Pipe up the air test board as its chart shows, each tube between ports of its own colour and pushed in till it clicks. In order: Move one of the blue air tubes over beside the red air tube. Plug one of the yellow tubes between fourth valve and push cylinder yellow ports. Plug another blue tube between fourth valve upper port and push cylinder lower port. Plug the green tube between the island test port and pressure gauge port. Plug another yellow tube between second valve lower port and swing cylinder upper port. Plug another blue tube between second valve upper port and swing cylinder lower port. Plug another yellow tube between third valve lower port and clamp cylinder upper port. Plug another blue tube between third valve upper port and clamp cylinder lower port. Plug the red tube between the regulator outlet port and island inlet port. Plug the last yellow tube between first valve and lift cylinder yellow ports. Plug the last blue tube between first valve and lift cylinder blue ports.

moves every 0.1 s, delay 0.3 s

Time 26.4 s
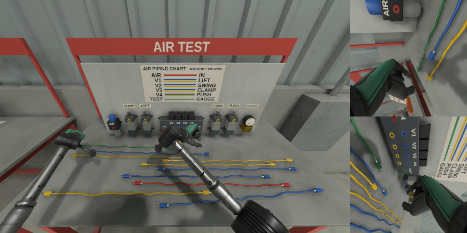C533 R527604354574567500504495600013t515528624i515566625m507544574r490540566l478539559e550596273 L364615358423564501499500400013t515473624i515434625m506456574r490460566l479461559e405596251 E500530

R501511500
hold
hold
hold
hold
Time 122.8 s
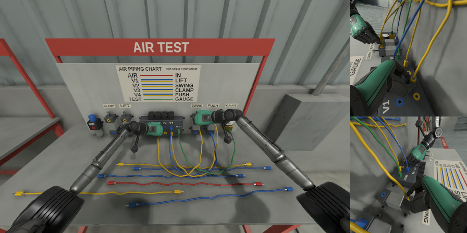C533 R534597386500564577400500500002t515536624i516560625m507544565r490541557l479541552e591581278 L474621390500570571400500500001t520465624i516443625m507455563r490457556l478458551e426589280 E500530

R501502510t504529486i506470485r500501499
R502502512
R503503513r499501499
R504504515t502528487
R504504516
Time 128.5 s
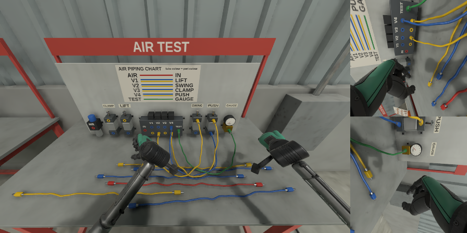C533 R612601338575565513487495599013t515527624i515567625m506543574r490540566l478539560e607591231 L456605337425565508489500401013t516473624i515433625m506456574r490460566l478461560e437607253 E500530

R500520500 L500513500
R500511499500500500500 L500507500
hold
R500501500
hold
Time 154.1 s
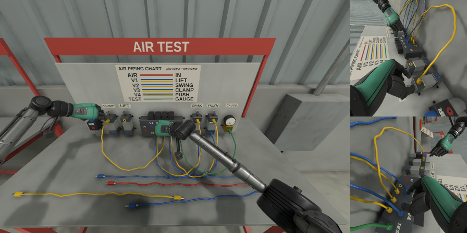C533 R487602370505566575401493512015t516525625i515566625m506544574r490540566l479539559e570587281 L400585378489567574401495491013t515473625i515434626m506456574r490460566l479461559e391570266 E500530

R547497478503518505500 L519504474506483505500
R547498480502519502500e514515463 L521506475506483503500
R547499481501519500500e511511468 L522506477506483500500e502513482
R548499482499519497500e510507473 L521506478506482498500e510527487
R548499483497518495500 L520506479506482497500e517535489
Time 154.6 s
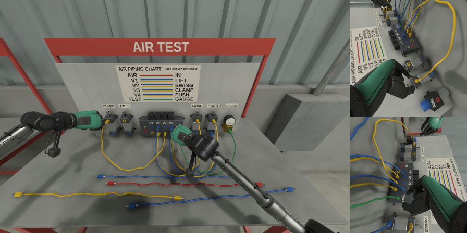C533 R510599357518564575411479540013t515527625i515566625m506543574r490540566l479539559e583598262 L406585364459556572409485461013t515473625i515434626m506456574r490460566l479461559e379567244 E500530

R548500483496518494500 L520506479507482496500
R549501483495518493500 L521507480507482495500
R549500484494517493500 L522507480507482495500
R549500484494517493500 L522507480507482495500
R549500484494518494500 L522507481506482495500
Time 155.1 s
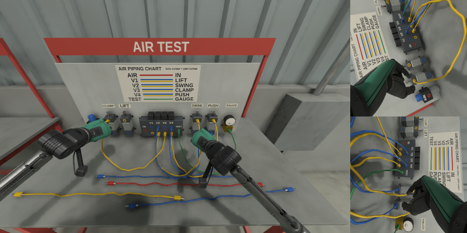C533 R536599347544565562427485567013t515527625i515566625m506543574r490540566l479539559e589601249 L416588352441551563425496434013t515473625i515434626m506456574r490460566l479461559e385580236 E500530

R549500485493518494500 L522507481504482495500
R549500485493518495500 L522507481503482495500
R550501485495518496500 L522507482501481496500
R551500485496519498500 L523506483499481496500
R550500485498519499500 L523507483496481496500
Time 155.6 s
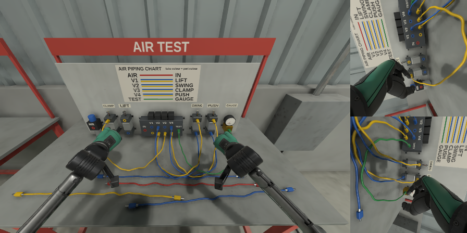C533 R562598338566565539449500586013t515527625i515566625m506543574r490540566l479539559e596598243 L427592341429551547450510414013t515473625i515434626m506456574r490460566l479461559e402598234 E500530

R550500484499519499500 L523507482494482496500
R549500485501518499500 L522506483493483496500
R546500486502517500500 L520506484492485496500
R540500487503515500500 L517505487492487496500
R532500490502512499500 L514504489494490497500
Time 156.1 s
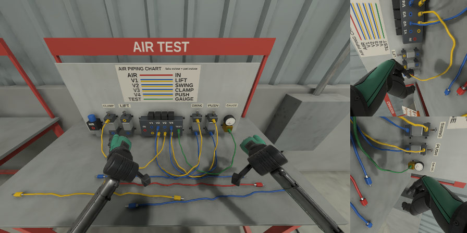C533 R588598329575565513480504598013t515527625i515566625m506543574r490540566l479539559e601596235 L438596330422559520482509402013t515473625i515434626m506456574r490460566l479461559e422608239 E500530

R521500494501508499500 L509502493496493498500
R509500497 L504501497
hold
hold
R500500500
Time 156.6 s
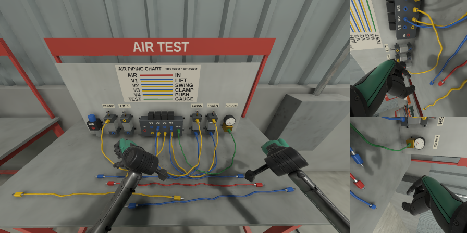C533 R605598323576564499501500600013t515527625i515566625m506543574r490540566l479539559e604594228 L445598323423564499501500400013t515473625i515434626m506456574r490460566l479461559e435610245 E500530

hold
L500500500
L500500501
R500500500
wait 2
R500500500 B501504500
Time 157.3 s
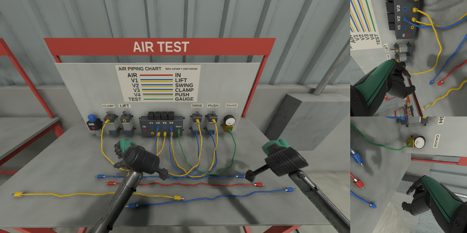C533 R605599323577564499501500600013t515527625i515566625m506543574r490540566l479539559e604594228 L445598324423564499501500400013t515473625i515434626m506456574r490460566l479461559e436610246 E500530

B502515500
B505530500
B507543500
B508550500
B507549500
B506542500
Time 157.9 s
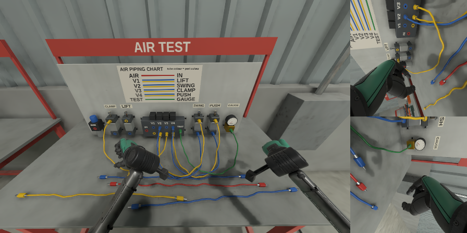C533 R605599323576565499501500600013t515527625i515566625m506543574r490540566l479539559e601594228 L444598324423563499501500400013t515473625i515434626m506456574r490460566l479461559e433610246 E500530

B504529500
B502513500
hold
hold
R504515500 L504513500
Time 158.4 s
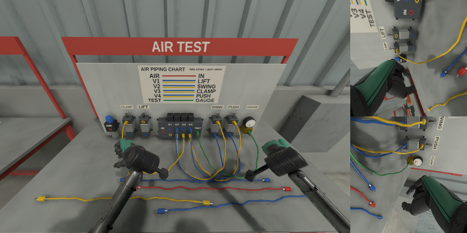C533 R606598323577564499501500600013t515527625i515566625m506543574r490540566l479539559e605594228 L446598324424565499501500400013t515473625i515434626m506456574r490460566l479461559e438610246 E500530

R501527500 L501528500
R500535499500500500500 L500536499
R501535499 L500534499
R502528500 L501527500
R501519500 L501518500
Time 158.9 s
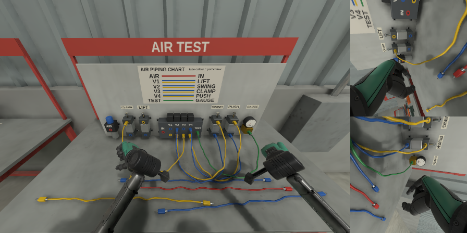C533 R606604323577564499501501600013t515527625i515566625m506543574r490540566l479539559e603595225 L446604324423564499501500400013t515473625i515434626m506456574r490460566l479461559e435610243 E500530

R499509500 L500509500
R499503500
hold
hold
hold
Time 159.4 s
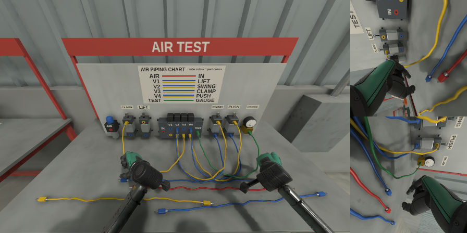C533 R606617323577564499501500600013t515527625i515566625m506543574r490540566l479539559e601596221 L446616324423564499501500400013t515473625i515434626m506456574r490460566l479461559e434611237 E500530

R498513500 L497513502
R496526501 L493527503
R495532500 L493534502
R497529500t500503500i500498500 L497532501500500500500t500496500i500504500
R499524500t500505500i500496500 L500525500t500494500i501506500
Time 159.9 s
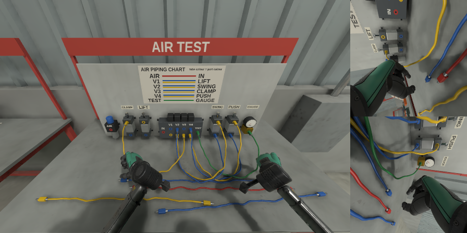C533 R606619323577564499501500600013t515527625i515566625m506543574r490540566l479539559e600596221 L446618324423564499501500400013t515473625i515434626m506456574r490460566l479461559e433611237 E500530

R501517500t500505500i500496500 L500518500i501507500
R500509500t500505500i500496500 L500509500t500495500i501507500
Rt499505500i500496500 Lt500495500i501506500
Rt499505500i500495500 Lt500495498i501506498
Rt500501500i500497500 Lt501486496i502515495m500500498r500500498l500500498
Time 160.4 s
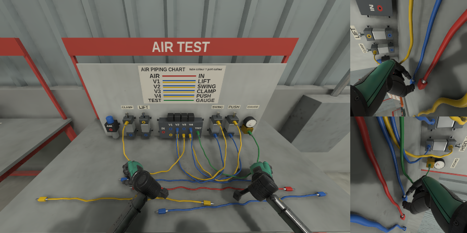C533 R605633323577564499501501600007t515531625i516563625m506543574r490540566l479539559e597598220 L444632325423564499501500400005t515468625i516439626m506456574r490460566l479461559e432611233 E500530

Rt501507498i501493498 Lt502479492i504522491m500500497r500500497l501500497
Rt502515494i503486494m500500497r500500497l500500498 Lt502480493i504521492m500500497r500500497
Rt502521492i503481492 Lt502483494i501518493m500500497r500500497l501499497
Rm501500497r500500497l501500497 Lt503482494i496519492m500500497r500500497
Ri503481493m501500497r500500497 Lt504484495i498518493m500500498r500500498l500500499
